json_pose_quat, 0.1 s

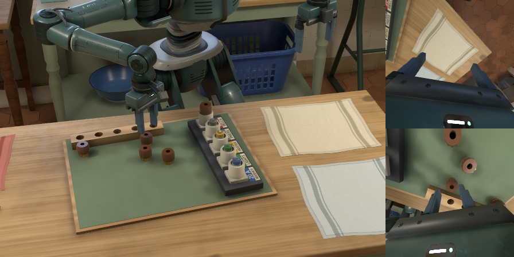R 316 -404 899, 0 0 -100, 27 -96 0, 43. L 475 75 1072, 0 0 -100, 0 100 0, 110. Base. Camera 1544 -1116 1849, -67 48 -56, 59 81 -2
{"right": {"position": [0.316, -0.404, 0.899], "rotation": [0.001, -0.991, -0.136, 0.002], "gripper": 0.043}, "left": {"position": [0.475, 0.075, 1.072], "rotation": [0.000, 0.000, -1.000, 0.000], "gripper": 0.110}, "base": [0.000, 0.000, 0.000]}

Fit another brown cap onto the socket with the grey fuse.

{"right": {"position": [0.314, -0.410, 0.894], "rotation": [0.000, -0.989, -0.147, -0.002]}}
